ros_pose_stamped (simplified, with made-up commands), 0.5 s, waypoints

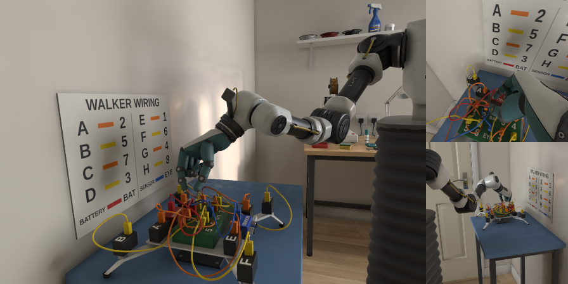R 690 -404 146, 49 20 -85, 37 -93 0, 5, tips 15 33 124, 15 61 125, 6 44 74, -10 40 66, -21 39 60. Base. Camera 1046 -20 324, -74 -65 -16, -66 75 -4
pose: {position: {x: 0.6895, y: -0.4041, z: 0.1461}, orientation: {x: -0.944, y: -0.178, z: -0.271, w: 0.053}}
gripper: {position: 0.0048}
thumb: {thumb_x: 0.0153, thumb_y: 0.0326, thumb_z: 0.1242}
index: {index_x: 0.0155, index_y: 0.0610, index_z: 0.1253}
middle: {middle_x: 0.0065, middle_y: 0.0438, middle_z: 0.0744}
ring: {ring_x: -0.0099, ring_y: 0.0401, ring_z: 0.0662}
little: {little_x: -0.0214, little_y: 0.0395, little_z: 0.0595}
base: {forward: 0.0000, left: 0.0000, turn_left: 0.000}

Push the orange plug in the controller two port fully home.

pose: {position: {x: 0.6887, y: -0.4052, z: 0.1247}, orientation: {x: -0.945, y: -0.179, z: -0.269, w: 0.050}}
gripper: {position: 0.0051}
thumb: {thumb_x: 0.0148, thumb_y: 0.0320, thumb_z: 0.1244}
index: {index_x: 0.0154, index_y: 0.0615, index_z: 0.1259}
middle: {middle_x: 0.0064, middle_y: 0.0436, middle_z: 0.0737}
ring: {ring_x: -0.0100, ring_y: 0.0401, ring_z: 0.0655}
little: {little_x: -0.0212, little_y: 0.0395, little_z: 0.0597}
base: {forward: 0.0000, left: 0.0000, turn_left: 0.001}
